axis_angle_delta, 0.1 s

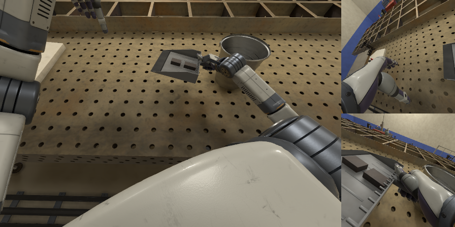R 551 -454 220, 40 16 -90, 81 -52 27, 0, tips 65 96 79, 19 29 74, 5 30 70, -9 28 64, -21 30 61. L 623 -57 503, 0 0 -100, -100 0 0, 96, tips 15 12 123, 21 -106 124, 4 -106 125, -13 -107 122, -28 -104 102. Base. Camera 113 -35 686, 48 -25 -84, -46 -89 0

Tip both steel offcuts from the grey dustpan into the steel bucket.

right position: 0.0 0.2 0.3; rotation: 0.85 -0.53 -0.01 1.3; thumb: 0.0 0.0 0.0; index: 0.0 0.0 -0.7; middle: 0.0 0.2 -0.7; ring: 0.0 0.2 -0.7; little: 0.0 0.1 -0.5
left position: 0.0 0.2 0.0; rotation: -0.99 0.10 0.03 0.1
base: 0.0 0.1 0.0
